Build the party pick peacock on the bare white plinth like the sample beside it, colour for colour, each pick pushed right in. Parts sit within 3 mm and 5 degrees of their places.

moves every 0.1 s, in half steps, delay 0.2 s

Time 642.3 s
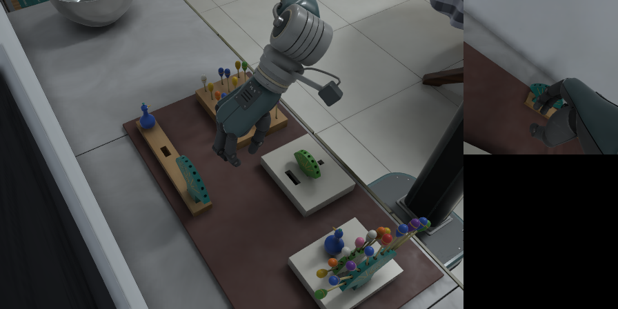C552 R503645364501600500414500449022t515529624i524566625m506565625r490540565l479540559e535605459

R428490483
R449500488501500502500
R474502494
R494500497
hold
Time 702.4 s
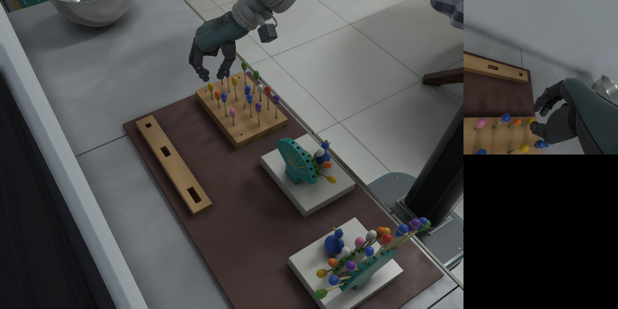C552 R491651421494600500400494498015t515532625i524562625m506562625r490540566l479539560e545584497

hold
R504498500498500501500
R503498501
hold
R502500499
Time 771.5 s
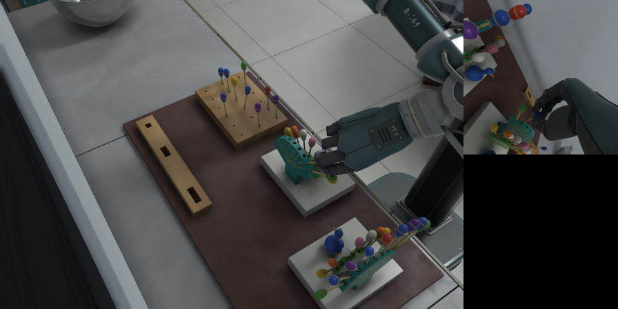C552 R540636353465581546416495445002t515540624i524558625m506555624r490543556l478542551e547576418

hold
R499504503
R499504503
R500504504
R500504504
Rt503512496i498487495m500499500
R499506505
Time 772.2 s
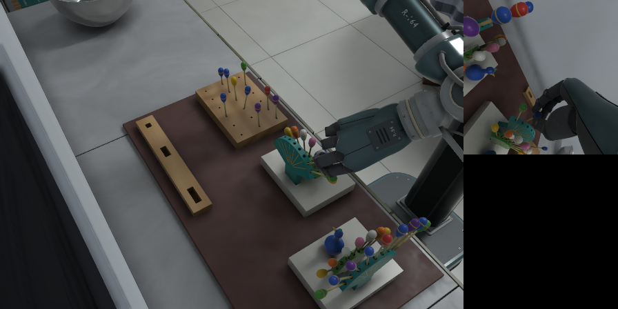C552 R540637354465581546416495445002t515540624i524558625m506555624r490543556l478542551e547577419

hold
R499508505
hold
hold
hold
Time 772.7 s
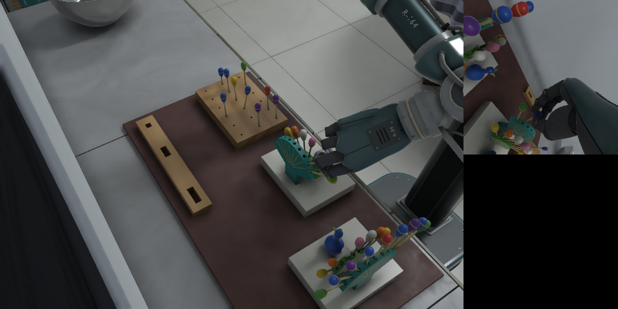C552 R540637354464581546417495445001t515540624i525558625m506555624r490543556l478542551e547577419

R500508504i496487495
R502508503t502509497i497490496
R502504503t501503499i499497499
R504500502t500499500i500501500m500501500
R501500502t500499500i500501500m500502500
Rt500498500i500502500m500503500
R500500500t500498500i500502500m500503501
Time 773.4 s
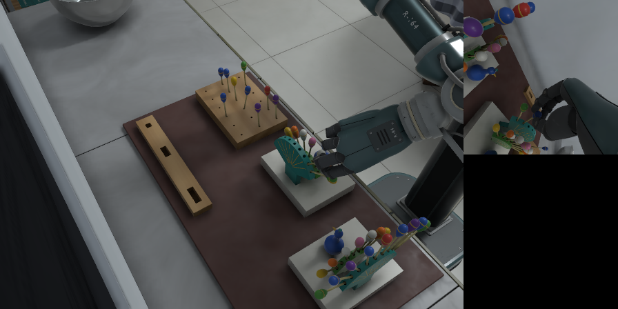C552 R540637353465581547416495445003t515539624i526559625m506555624r490543556l478542551e547577418

Rt500493500i500505500m500507501r500499501l500499501
R501496495i499505500r500500503
R504492491t500494501i499502500r500499504l500499504
R510484485i499500500r500500505l501499503
R511476487i499499500r500498506l501499506
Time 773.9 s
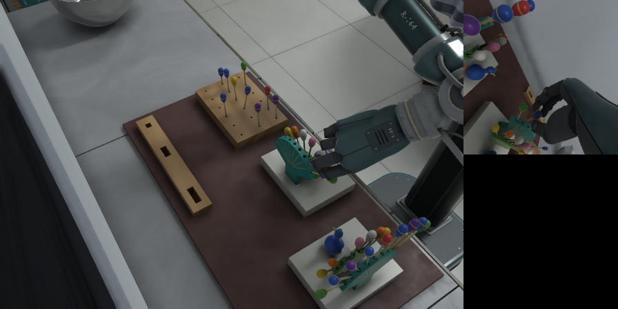C552 R539637353465581547416495445015t515533624i525564625m506562625r490542557l478541551e547577418

R494474513494500497500r500500504e492482526
R472478544485500490500t501501500i499498500m500499501r500500502l501499504
R453488571479502484500r500500502l500500502
R446498584476502482500m500499500
R450506586476500482500l500500501e463518636
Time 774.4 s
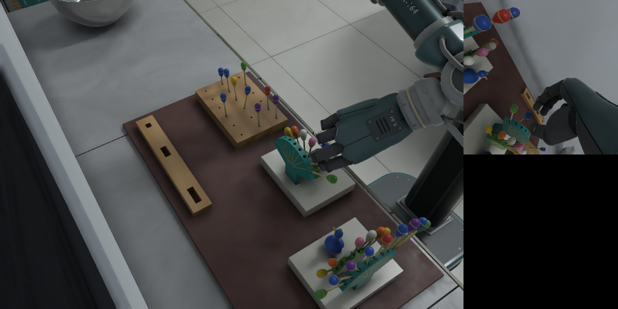C552 R538632355467584543416495446018t515530625i524564626m506563625r490541564l479539558e545574424

R458508588476500482500r500499501e476518640
R468514590478500482500
R478522591478502482500
R487530590478502482500
R494534591476500482500
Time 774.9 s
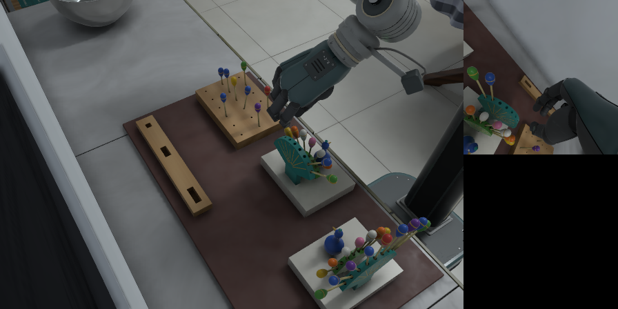C552 R526634377484596522415498447016t515531625i524562625m506562625r490540566l478539559e536579460

R500536592475500480500e540542638
R500538590475502480500e552538631
R502536568483502487500e546530596
R502532545e531520558
R502518520499500498500e516510528
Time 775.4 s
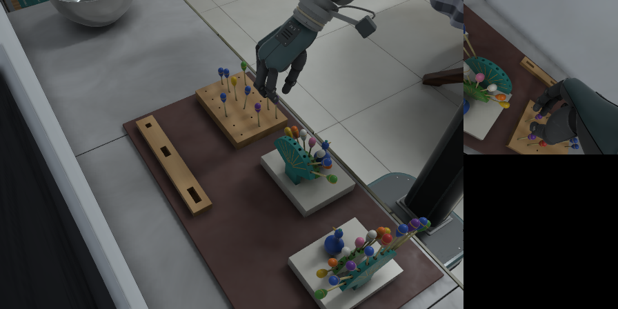C552 R524644401502600500415502448016t515531625i524562625m506562625r490540566l478539559e544590497

R501506506e508502514
hold
hold
R504506502500500500500
R504516502499500498500
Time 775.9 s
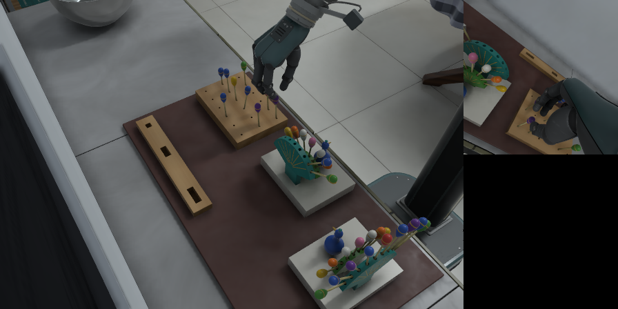C552 R524648407505600496414502448016t515531625i524562625m506562625r490540566l478539559e548593504

R505520501
R504520500t500504500i500497500m501498500
R505516497t500506500i500495500m501495500
R503510498t500506500i500495500m500495500
R504504500t500506500i500494500m500495500
